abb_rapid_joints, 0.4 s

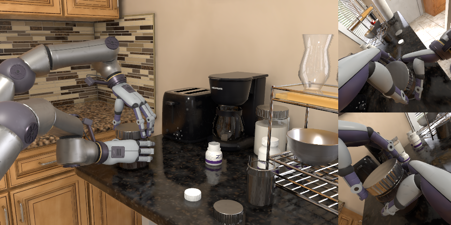R joints -54 66 65 71 -39 7, 568 347 56, 48 81 -33, 86 -50 1, 106, tips 16 -11 136, 29 120 134, 5 113 138, -17 113 134. L joints 7 32 49 14 81 -69, 563 338 120, 1 1 -100, -52 85 0, 106, tips 17 12 135, 28 -111 138, 6 -114 138, -17 -108 134. Camera 253 -624 413, 41 88 -23, 91 -42 0
T_ROB_R: MoveAbsJ [-54.1,65.7,65.4,71.4,-38.5,7.4], vmax, fine, tool0;
T_ROB_R: g_MoveTo 105.6;
T_ROB_R: Set_thumb [16.2,-10.8,135.6];
T_ROB_R: Set_index [28.9,119.6,133.7];
T_ROB_R: Set_middle [5.5,112.6,138.4];
T_ROB_R: Set_ring [-17.4,112.9,134.2];
T_ROB_L: MoveAbsJ [6.5,32.2,49.0,14.0,81.2,-68.8], vmax, fine, tool0;
T_ROB_L: g_MoveTo 105.6;
T_ROB_L: Set_thumb [16.7,12.5,135.4];
T_ROB_L: Set_index [28.1,-111.5,138.1];
T_ROB_L: Set_middle [5.5,-114.0,138.1];
T_ROB_L: Set_ring [-17.0,-108.5,133.9];

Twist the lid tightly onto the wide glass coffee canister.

T_ROB_R: MoveAbsJ [-54.0,65.7,65.3,71.6,-38.4,7.2], vmax, fine, tool0;
T_ROB_R: g_MoveTo 96.0;
T_ROB_R: Set_thumb [17.0,16.0,139.6];
T_ROB_R: Set_index [29.0,103.8,138.1];
T_ROB_R: Set_middle [5.5,101.8,138.8];
T_ROB_R: Set_ring [-17.4,106.0,135.3];
T_ROB_L: MoveAbsJ [4.7,25.6,63.1,9.2,65.2,-55.0], vmax, fine, tool0;
T_ROB_L: Set_thumb [16.7,9.5,136.4];
T_ROB_L: Set_index [28.0,-112.1,137.9];
T_ROB_L: Set_middle [5.5,-113.7,138.0];
T_ROB_L: Set_ring [-16.6,-108.2,133.8];
